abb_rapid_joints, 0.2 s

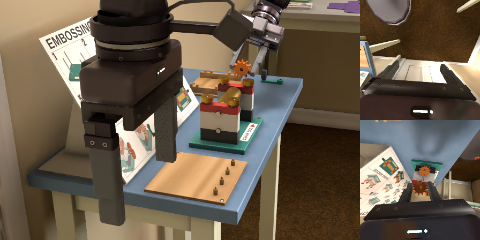R joints 92 71 -113 80 -45 46 15, 527 -340 117, 18 71 -68, -97 0 -26, 40. L joints -19 125 12 105 -71 29 120, 433 419 243, 0 0 -100, 0 100 0, 110. Torso joints 727. Base. Camera 239 812 484, 34 -86 -39, -93 -35 -2
T_ROB_R: MoveAbsJ [92.4,71.3,-112.6,80.0,-44.9,45.7,14.5], vmax, fine, tool0;
T_ROB_R: g_MoveTo 40.3;
T_ROB_L: MoveAbsJ [-18.7,125.3,12.4,105.1,-70.9,29.4,119.9], vmax, fine, tool0;
T_ROB_L: g_MoveTo 110.0;
Set_torso [727.2];
Set_base [0.0,0.0,0.0];

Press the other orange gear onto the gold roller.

T_ROB_R: MoveAbsJ [92.3,71.3,-112.5,79.9,-44.9,45.7,14.5], vmax, fine, tool0;
T_ROB_R: g_MoveTo 30.3;
